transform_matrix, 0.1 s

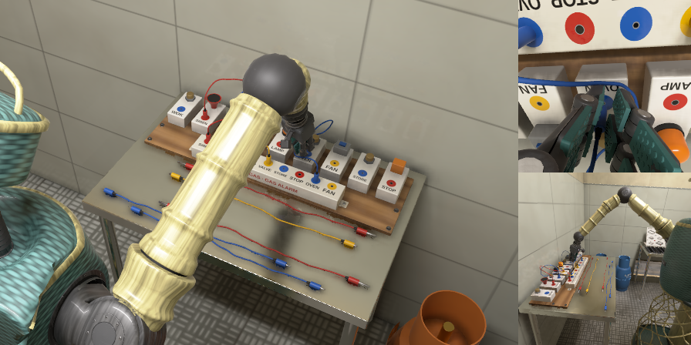R 911 -209 945, 32 -9 -94, 32 95 1, 13. Base. Camera -319 -665 2198, 62 30 -72, 47 -88 4
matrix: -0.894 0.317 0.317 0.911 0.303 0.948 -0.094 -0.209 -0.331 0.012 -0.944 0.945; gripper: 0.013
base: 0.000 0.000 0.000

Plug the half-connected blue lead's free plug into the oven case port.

matrix: -0.892 0.318 0.322 0.910 0.304 0.948 -0.095 -0.208 -0.336 0.013 -0.942 0.941; gripper: 0.000
